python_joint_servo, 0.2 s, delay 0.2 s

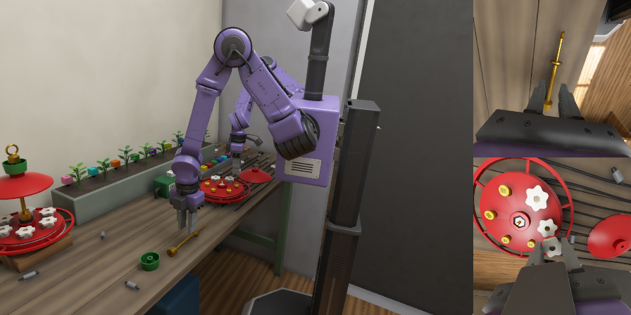R joints 127 26 50 132 -59 -63 97, 326 -80 905, 0 -1 -100, 17 -98 1, 36. L joints 149 10 -14 132 1 -17 69, 355 331 860, 0 0 -100, -98 20 0, 28. Torso joints 741. Base. Camera -5 1071 1381, 26 -91 -33, -95 -30 5
right.servo_j([2.222, 0.451, 0.880, 2.310, -1.024, -1.108, 1.699])
right.gripper.move(0.036)
left.servo_j([2.595, 0.168, -0.242, 2.310, 0.020, -0.301, 1.209])
left.gripper.move(0.028)
torso.move(0.741)
base.move(0.000, 0.000, 0.000)

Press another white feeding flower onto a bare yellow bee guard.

right.servo_j([2.171, 0.274, 0.970, 2.252, -1.022, -1.076, 1.788])
right.gripper.move(0.026)
left.servo_j([2.598, 0.166, -0.241, 2.312, 0.021, -0.302, 1.210])
